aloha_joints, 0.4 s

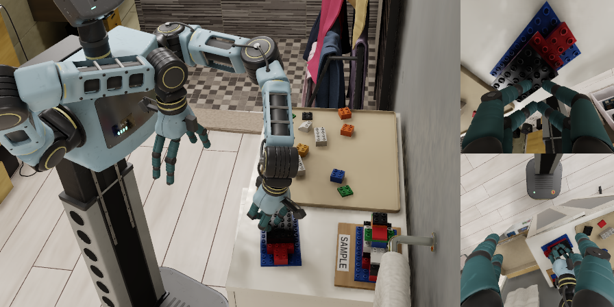R joints 156 28 -124 116 -36 76 153, 336 -86 285, 0 0 -100, 0 100 0, 112, tips 19 -66 131, 19 66 131, -19 66 131, -19 -66 131. L joints 95 7 -108 67 -68 86 -47, 475 20 65, -23 6 -97, -23 -97 -1, 14, tips 18 14 130, 19 -16 130, -19 -5 127, -19 6 127. Torso joints 796. Base. Camera 984 -759 1062, -47 61 -64, 83 55 -8
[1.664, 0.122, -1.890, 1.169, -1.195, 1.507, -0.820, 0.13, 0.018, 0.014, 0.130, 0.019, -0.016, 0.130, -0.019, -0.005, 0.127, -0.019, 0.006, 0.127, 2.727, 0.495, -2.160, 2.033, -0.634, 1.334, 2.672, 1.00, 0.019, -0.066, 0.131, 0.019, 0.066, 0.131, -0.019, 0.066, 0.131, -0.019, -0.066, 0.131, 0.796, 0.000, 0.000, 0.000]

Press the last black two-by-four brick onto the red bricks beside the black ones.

[1.659, 0.112, -1.887, 1.145, -1.183, 1.530, -0.835, 0.16, 0.018, 0.019, 0.131, 0.019, -0.019, 0.131, -0.019, -0.019, 0.130, -0.019, 0.019, 0.131, 2.730, 0.496, -2.158, 2.030, -0.632, 1.338, 2.671, 1.00, 0.019, -0.066, 0.131, 0.019, 0.066, 0.131, -0.019, 0.066, 0.131, -0.019, -0.066, 0.131, 0.795, 0.000, 0.000, 0.000]
